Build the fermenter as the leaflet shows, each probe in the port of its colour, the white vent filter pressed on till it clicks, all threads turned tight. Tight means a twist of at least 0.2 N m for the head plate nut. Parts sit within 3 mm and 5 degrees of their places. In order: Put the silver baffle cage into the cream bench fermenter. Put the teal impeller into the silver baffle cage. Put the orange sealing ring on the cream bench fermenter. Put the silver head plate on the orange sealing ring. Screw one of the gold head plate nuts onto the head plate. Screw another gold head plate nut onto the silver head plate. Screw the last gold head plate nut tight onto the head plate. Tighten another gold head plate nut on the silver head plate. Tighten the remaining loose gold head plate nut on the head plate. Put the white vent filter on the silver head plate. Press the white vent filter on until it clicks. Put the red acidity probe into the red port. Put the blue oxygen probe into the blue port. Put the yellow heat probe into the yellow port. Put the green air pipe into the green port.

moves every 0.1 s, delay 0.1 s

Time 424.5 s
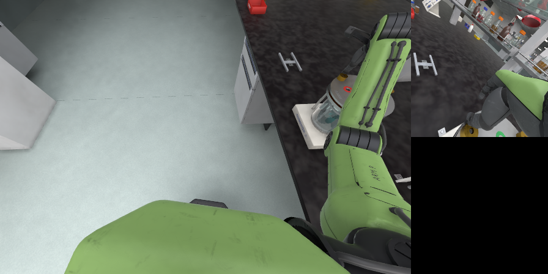C561 R634593373510599509574486566020t522526623i515579625m506543574r490540566e592588293

Rt489494501
Rt490491501
R501500496500501500500t494489501
R502501491500502500500t497487501
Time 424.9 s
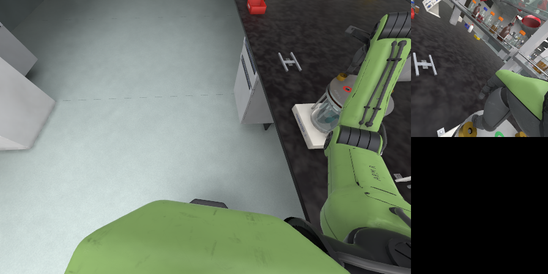C561 R634593373510599509574486566021t512525623i515579625m506543574r490540566e592587293

R500501488500503500500t499486501
R496501489t502486501
R493501493500501500500t504489500
R491501496t506492500
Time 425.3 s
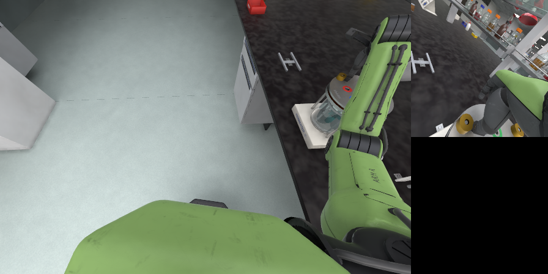C561 R634593369511599509576486564033t509513624i515579625m506543574r490540566e593589291

R490500500500499500500t506496500
R490499504500497500500t507499500
R492500508500496500500t506503501
R494500511500496500500t505505501
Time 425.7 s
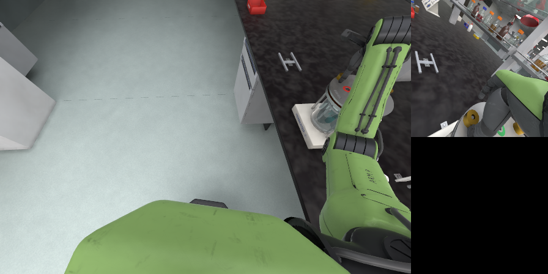C561 R630593370510599509574486566041t514505624i515579625m506543574r490540566e592591290

R499500511t504508501
R503500510500498500500t503510500
R508500508t501512500
R511500505501501500500t499514500
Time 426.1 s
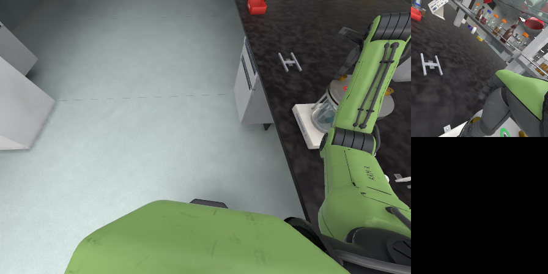C561 R629593374510599509571487569041t520505624i515579625m506543574r490540566e590589293

R513500500501502500500t496515499
R513500495500503500500t493514499
R512500490500503499500t491509499
R510500487500503499500t489504500
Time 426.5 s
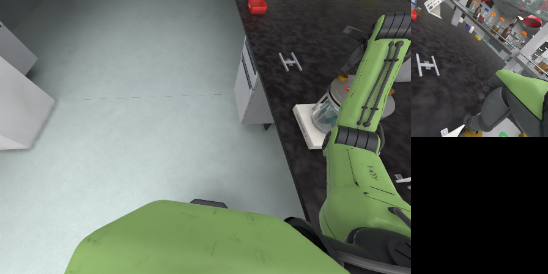C561 R633593373510599510574486566025t526521624i515579625m506543574r490540566e592588292

R504500487499503500500t487497500
R497501489t490492501
R492501494t494490501
R490501497t497491501
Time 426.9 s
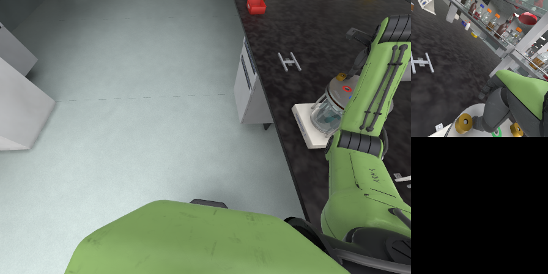C561 R634593369511599509576486564024t510522623i515579625m506543574r490540566e593589291

R490500501500498500500t501492500
R490499504500497500500t504494500
R490499508500496500500t507495501
R491499511500496500500t509498501
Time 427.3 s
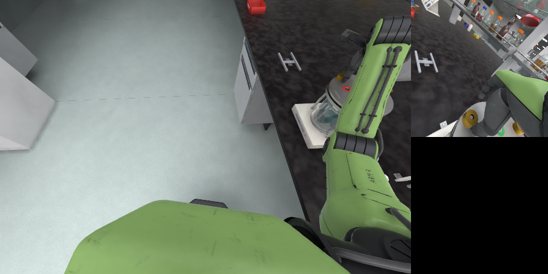C561 R630593370510599509574486566035t506511623i515579625m506543574r490540566e592591291

R496500513501497500500t511502501
R502500513501498500500t511507501
R508500510t509511501
R513500506t505513500
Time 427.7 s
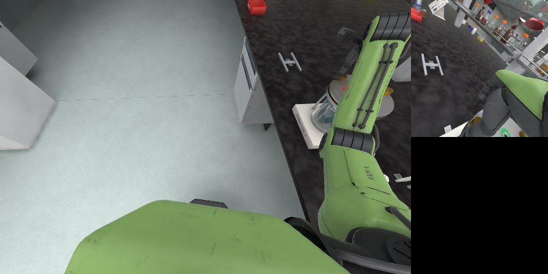C561 R629593374510599510571486569042t517505624i515579625m506543574r490540566e590590293

R515500500500502500500t500513500
R515500494500504500500t496511499
R513500490500504500500t494508500
R510501486500504499500
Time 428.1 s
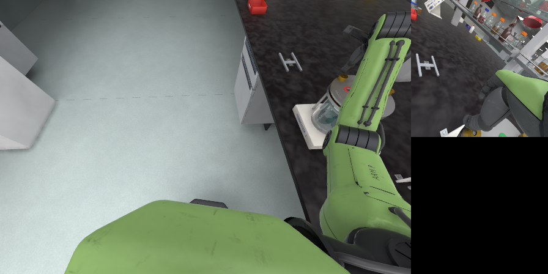C561 R634593373510599510574486566025t527521624i515579625m506543574r490540566e592587293

R504501485500503499500t490496501
R498502487499503500500t488491501
R492502491499501500500t488487501
R488501496500499500500t492485500
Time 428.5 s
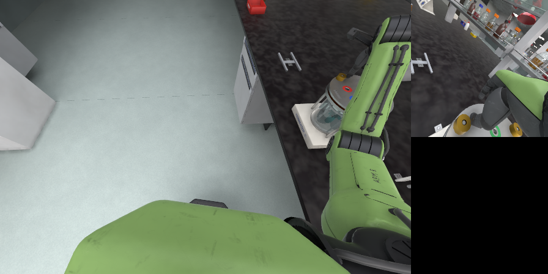C561 R634593369510599509577486563022t515524624i515579625m506543574r490540566e593589290

R486500501500497500500t497488500
R487500504500497500500
R488499500t503496500
R489497494t505499500
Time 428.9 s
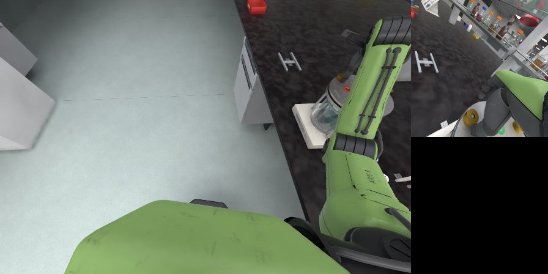C561 R629593369510599509574486565036t508510624i515579625m506543574r490540566e592591290

R493491494t505502501
R497484497t504504501
R499473500500499500500
R500467500499498500500t501503500
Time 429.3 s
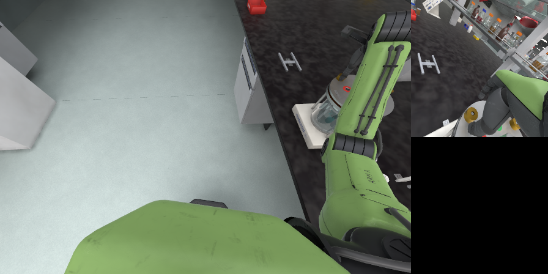C561 R627589367510599510574486565034t514512624i515579625m506543574r490540566e591592290

R500475500
hold
hold
hold
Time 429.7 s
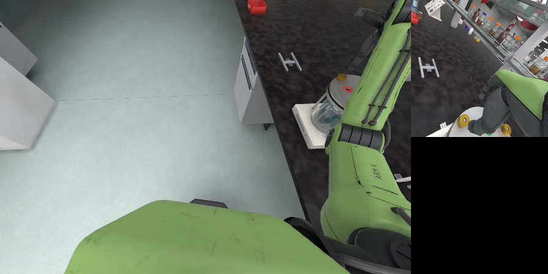C561 R627581367510599509573486567032t515514624i515579625m506543574r490540566e592586294

hold
R507499498500503500500t500504500i499496500
R515499496500505501500
R525499492500508502500t501504500i500495500
